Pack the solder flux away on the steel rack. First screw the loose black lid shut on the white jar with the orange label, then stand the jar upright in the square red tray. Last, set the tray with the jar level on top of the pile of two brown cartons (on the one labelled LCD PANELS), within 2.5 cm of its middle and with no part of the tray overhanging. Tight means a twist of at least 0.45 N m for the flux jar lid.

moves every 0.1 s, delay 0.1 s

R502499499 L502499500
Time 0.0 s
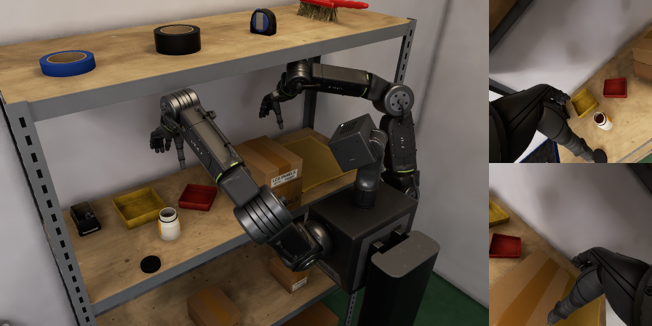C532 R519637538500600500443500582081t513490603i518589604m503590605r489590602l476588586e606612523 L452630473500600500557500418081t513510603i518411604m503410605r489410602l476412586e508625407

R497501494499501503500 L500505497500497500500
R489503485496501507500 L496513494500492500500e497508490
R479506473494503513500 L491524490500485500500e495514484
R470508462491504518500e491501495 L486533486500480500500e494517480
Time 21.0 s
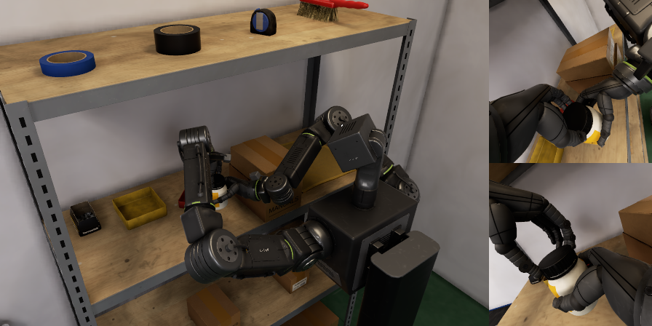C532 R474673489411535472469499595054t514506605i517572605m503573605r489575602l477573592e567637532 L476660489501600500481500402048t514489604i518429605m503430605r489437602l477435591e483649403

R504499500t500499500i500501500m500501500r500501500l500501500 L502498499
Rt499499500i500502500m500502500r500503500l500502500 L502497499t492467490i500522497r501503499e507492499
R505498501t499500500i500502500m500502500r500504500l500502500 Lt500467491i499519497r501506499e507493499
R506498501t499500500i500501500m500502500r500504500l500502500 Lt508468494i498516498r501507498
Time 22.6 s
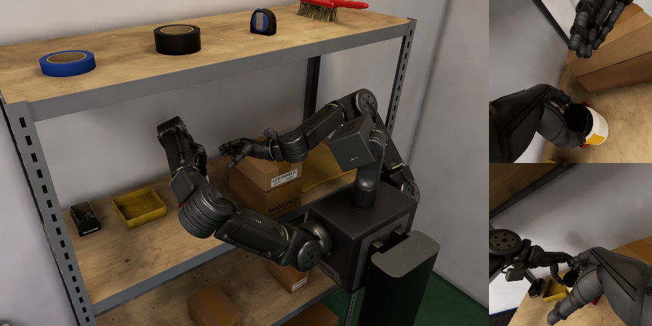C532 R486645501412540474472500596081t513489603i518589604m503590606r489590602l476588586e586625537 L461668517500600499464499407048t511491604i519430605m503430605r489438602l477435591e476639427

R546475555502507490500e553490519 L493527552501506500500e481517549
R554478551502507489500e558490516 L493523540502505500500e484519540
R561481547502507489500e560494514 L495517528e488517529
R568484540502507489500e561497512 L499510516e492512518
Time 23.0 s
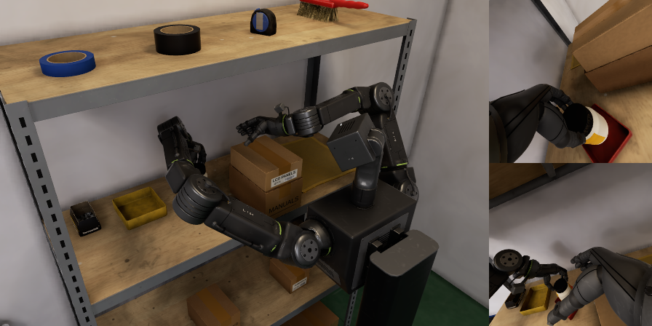C532 R499638519416550481479501598081t513489603i518589604m503590606r489590602l476588586e602622544 L457677533500600499458499409048t511491604i519430605m503430605r489438602l477435591e471643443

R571488536502508490500e564498507 Lt505465490m501512497
R573492531502508490500e564501505
R572495527502507490500e561505502 L502499500500500500500
R568497523502506490500e558506498
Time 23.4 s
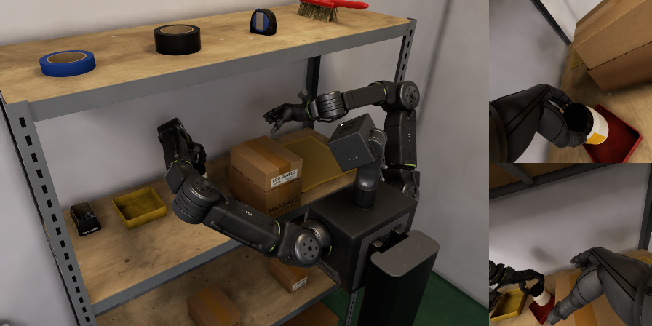C532 R520635530420559489486501599081t513489603i518589604m503590606r489590602l476588586e621621547 L457679536500600500457500410048t513491604i519430605m503430605r489438602l477435591e469645446

R559498519502505491500e550507496
R549499514501505493500
R536499510501504495500
R522499505
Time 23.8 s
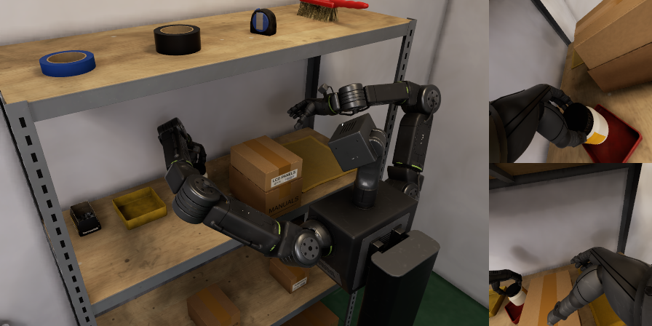C532 R538634536425566494492500600081t513489603i518589604m503590606r489590602l476588586e638623547 L457679536500600500457500410048t513490604i519430606m503430605r489438602l477435591e469646447

hold
hold
R502500500
hold
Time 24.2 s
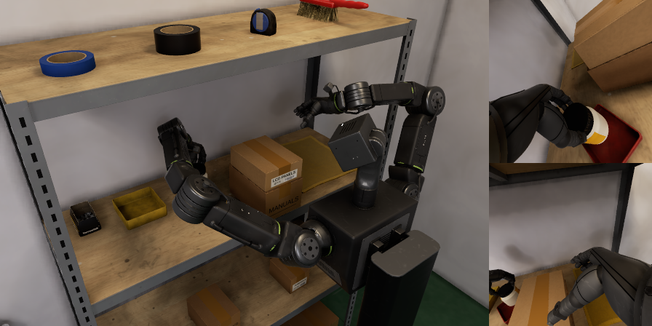C532 R542634538426567495493500600081t513489603i518589604m503590606r489590602l476588586e642624547 L457679536500600500457500410048t513490604i519430606m503430605r489438602l477435591e469646447

hold
hold
hold
R502500498
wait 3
L501505497
L501512495t502465491i498522496r501501500
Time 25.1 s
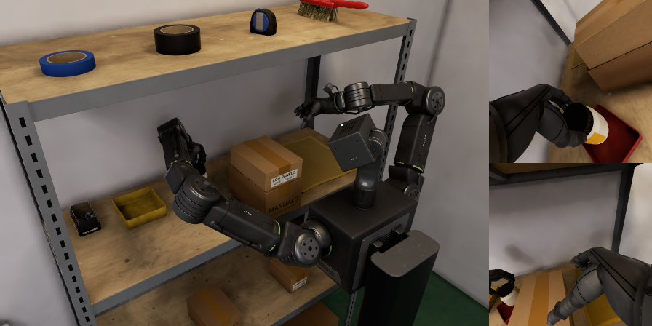C532 R542634537426567495493500600081t513489603i518589604m503590606r489590602l476588586e642624547 L457679536500600500457500410048t513490604i519430606m503430605r489438602l477435591e469646447

L501519494
L501521496
L502519498
L502514499t502466491i499521496
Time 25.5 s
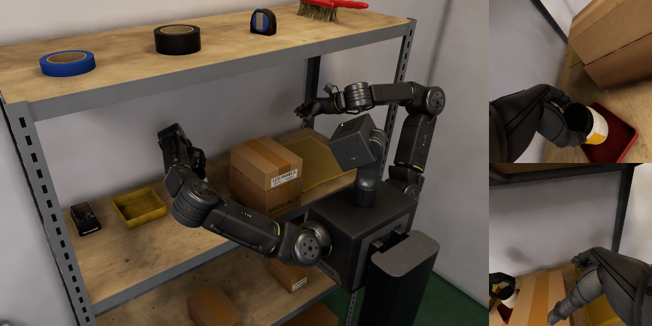C532 R542634537426567495493500600081t513489603i518589604m503590606r489590602l476588586e642624547 L457684535500600500457500410048t513491604i518430605m503431605r490438602l477435591e468647445

L502509499
L502505499
hold
Lt502467492i499520497m500511498
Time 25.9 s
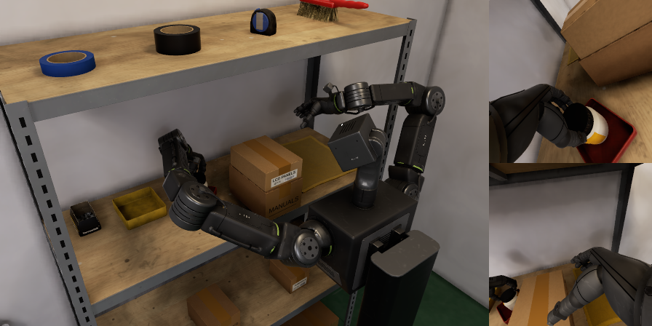C532 R542634537426567495493500600081t513489603i518589604m503590606r489590602l476588586e642624547 L457688535500600500457500410048t513491605i518430605m503431605r490438602l477435591e467649444

hold
hold
hold
hold
L501501499
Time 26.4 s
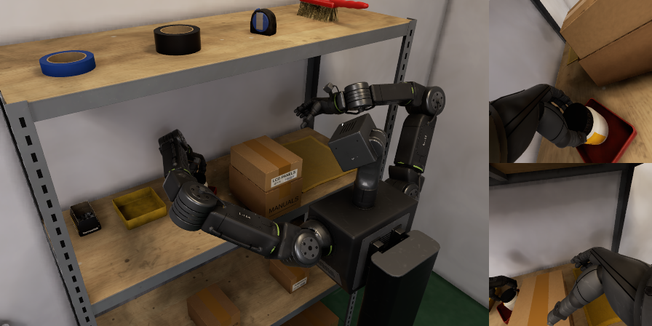C532 R542634537426567495493500600081t513489603i518589604m503590606r489590602l476588586e642624547 L457688535500600500457500410048t513491604i518430605m503431605r490438602l477435591e467649444

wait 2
L500500499t501483498i499510499m501506499
Lt500501500i500501500m500501500r500501500
L501499499i500499500m500499500r500499500l500499500
L501498499t500501500i500498500m500498500r500498500l500498500
L501493499t500501500i500498500m500497500r500497500l500497500
